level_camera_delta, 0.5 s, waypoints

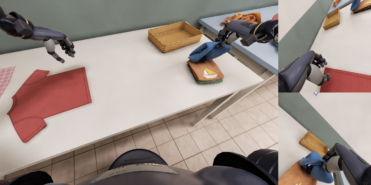R 361 284 477, -5 90 43, -31 -42 85, 0, tips 18 38 125, 17 54 127, 4 49 125, -12 47 122, -28 49 109. L -305 296 391, 0 100 0, -50 0 -87, 30, tips 15 -24 124, 21 -69 125, 4 -69 125, -13 -69 122, -28 -72 109. Base. Head -5 55. Camera 458, 0 82 57, 100 0 0

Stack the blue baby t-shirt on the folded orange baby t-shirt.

R507567429511508506500t500522490i502482493m501496498r500500500 L500500500500500500501t500501500i500499500m500500500r500500500l500500500 B500500500 E500500
